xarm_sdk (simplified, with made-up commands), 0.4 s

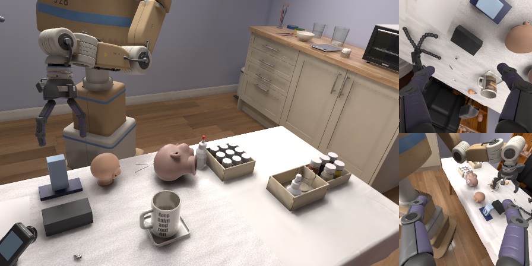R 382 -112 448, -26 88 -41, 95 31 7, 126, tips 0 -74 146, 0 74 147. L 544 239 240, 32 17 -93, -94 21 -28, 109, tips 0 63 146, 0 -62 147. Camera 1093 707 676, -84 -17 -51, -26 96 11
right.set_servo_cartesian([381.8, -112.4, 447.9, 171.0, -65.5, 116.3])
right.set_gripper_position(850)
right.move_thumb(0.0, -74.4, 146.1)
right.move_index(0.0, 73.6, 146.7)
left.set_servo_cartesian([544.0, 239.2, 239.8, -163.5, 13.2, -98.9])
left.set_gripper_position(735)
left.move_thumb(0.0, 63.4, 146.4)
left.move_index(0.0, -62.2, 146.6)

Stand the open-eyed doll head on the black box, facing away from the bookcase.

right.set_servo_cartesian([381.7, -112.0, 448.0, 170.9, -65.4, 116.4])
left.set_servo_cartesian([547.5, 282.0, 251.6, -138.8, 10.7, -74.8])
left.set_gripper_position(737)
left.move_thumb(0.0, 63.5, 146.4)
left.move_index(0.0, -62.6, 146.5)
